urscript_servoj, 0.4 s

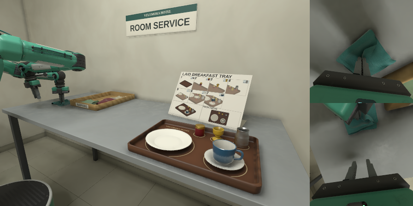R joints 80 5 -100 118 -112 89 -65, 363 80 86, 14 0 -99, -1 -100 0, 30. L joints 65 27 -86 101 -113 87 118, 526 67 15, 0 0 -100, 69 -72 0, 2. Torso joints 664. Base. Camera -174 -1210 335, 83 49 -25, 51 -86 0
servoj([1.3904, 0.0876, -1.7449, 2.0548, -1.9522, 1.5458, -1.1353]) # right
rq_move(185) # right
servoj([1.1422, 0.4745, -1.5042, 1.7645, -1.9713, 1.5192, 2.0551]) # left
rq_move(250) # left
set_torso([0.664])
set_base([0.000, 0.000, 0.0000])

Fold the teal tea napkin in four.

servoj([1.1424, 0.4654, -1.5043, 1.7532, -1.9718, 1.5179, 2.0522]) # left
rq_move(242) # left
set_base([0.000, 0.000, 0.0003])
